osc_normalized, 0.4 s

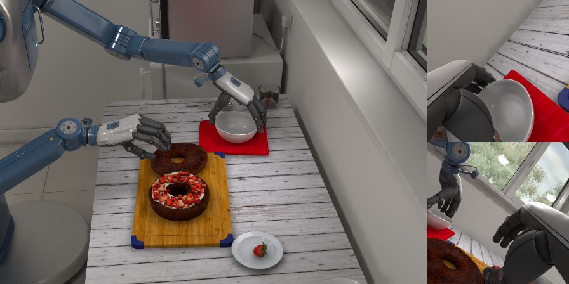R 559 -245 124, 74 -5 -67, 67 -3 74, 56, tips 21 28 177, 30 105 178, 6 105 178, -18 106 173, -39 109 155. L 843 -46 66, -1 0 -100, -94 34 1, 136, tips 22 22 170, 30 -157 172, 6 -154 175, -18 -150 172, -38 -140 150. Camera 568 -1673 1145, 10 81 -57, 99 -11 1

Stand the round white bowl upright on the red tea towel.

[-0.290, 0.196, -0.093, -0.008, -0.125, -0.005, 0.18, 0.000, 0.000, 0.000, 0.000, 0.000, 0.000, 0.000, 0.000, 0.000, 0.000, 0.000, 0.000, 0.000, 0.000, 0.000, 0.004, -0.001, 0.114, 0.000, 0.000, 0.000, -1.00, 0.013, 0.083, -0.044, 0.001, -0.067, -0.051, -0.001, -0.075, -0.056, -0.001, -0.069, -0.041, -0.001, -0.045, -0.022]
